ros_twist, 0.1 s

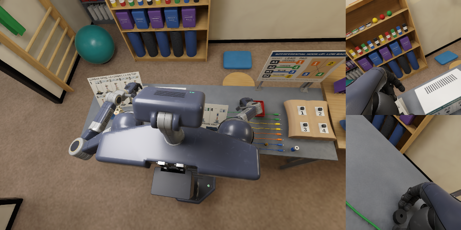R 519 -387 17, 0 0 -100, 98 18 0, 35, tips 15 22 124, 24 72 125, 6 72 125, -10 40 66, -21 39 59. L 423 331 344, 17 -26 -95, -98 0 -17, 30, tips 15 -16 124, 15 -78 125, 7 -43 74, -10 -40 66, -21 -39 59. Base. Camera -124 -91 1305, 38 17 -91, 13 -98 -14

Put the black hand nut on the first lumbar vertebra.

right_twist: {linear: {x: 0.000, y: 0.000, z: 0.000}, angular: {x: 0.00, y: 0.00, z: 0.00}}
right_gripper: {position: 0.029}
right_thumb: {thumb_x: 0.000, thumb_y: 0.010, thumb_z: 0.000}
right_index: {index_x: 0.000, index_y: -0.009, index_z: 0.000}
right_middle: {middle_x: 0.000, middle_y: -0.009, middle_z: 0.000}
right_ring: {ring_x: 0.000, ring_y: 0.000, ring_z: 0.000}
right_little: {little_x: 0.000, little_y: 0.000, little_z: 0.000}
left_twist: {linear: {x: 0.000, y: 0.000, z: 0.000}, angular: {x: 0.00, y: 0.00, z: 0.00}}
left_gripper: {position: 0.030}
left_thumb: {thumb_x: 0.000, thumb_y: 0.000, thumb_z: 0.000}
left_index: {index_x: 0.000, index_y: 0.000, index_z: 0.000}
left_middle: {middle_x: 0.000, middle_y: 0.000, middle_z: 0.000}
left_ring: {ring_x: 0.000, ring_y: 0.000, ring_z: 0.000}
left_little: {little_x: 0.000, little_y: 0.000, little_z: 0.000}
cmd_vel: {linear: {x: 0.000, y: 0.000}, angular: {z: 0.00}}
